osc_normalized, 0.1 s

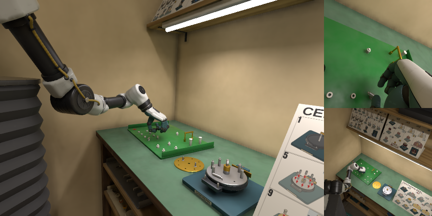R 547 -342 36, 0 0 -100, 41 -91 1, 8, tips 18 31 106, 18 63 108, 6 43 74, -10 40 66, -21 40 59. Base. Camera -238 -650 323, 92 34 -19, 36 -93 4

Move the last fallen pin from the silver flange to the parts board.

[0.002, 0.000, 0.021, 0.000, 0.000, 0.000, 0.84, 0.000, 0.000, 0.000, 0.000, 0.000, 0.000, 0.000, 0.000, 0.000, 0.000, 0.000, 0.000, 0.000, 0.000, 0.000, 0.000, 0.000, 0.000]
